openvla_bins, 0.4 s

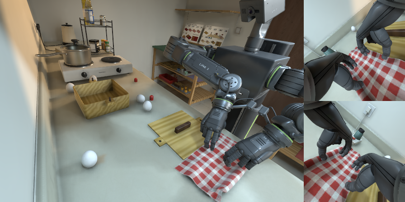R 210 142 493, 0 91 41, -68 30 -67, 42, tips 13 12 104, 20 66 105, 5 66 105, -8 34 55, -18 33 50. L 252 179 439, -15 78 61, 94 -8 33, 42, tips 12 -12 105, 20 -67 105, 5 -67 105, -8 -34 56, -18 -33 50. Base. Camera 403, 7 -85 -52

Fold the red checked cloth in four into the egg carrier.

125 147 134 128 128 128 133 128 128 128 128 128 128 128 128 128 128 128 128 128 128 128 125 147 135 128 128 128 134 128 128 128 128 128 128 128 128 128 128 128 128 128 128 128 128 128 128
